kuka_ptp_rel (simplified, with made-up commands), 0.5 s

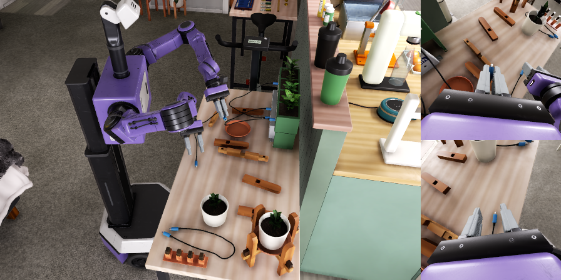R joints 124 29 58 134 45 135 120, 348 -216 80, 18 -71 -68, -97 -25 0, 42. L joints 108 32 83 112 80 48 5, 470 -90 169, 28 -67 -68, -92 -38 0, 11. Torso joints 691. Base. Camera 385 -1240 1086, 2 73 -68, 100 -3 -1

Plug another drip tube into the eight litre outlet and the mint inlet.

R: PTP_REL {A1 -3.27, A2 -0.83, A3 -1.29, A4 -0.55, A5 -1.95, A6 -1.33, A7 2.68}
R: GRIP(30.3)
L: PTP_REL {A1 -0.07, A2 -0.03, A3 0.00, A4 -0.15, A5 0.11, A6 0.00, A7 -0.18}
L: GRIP(0.4)
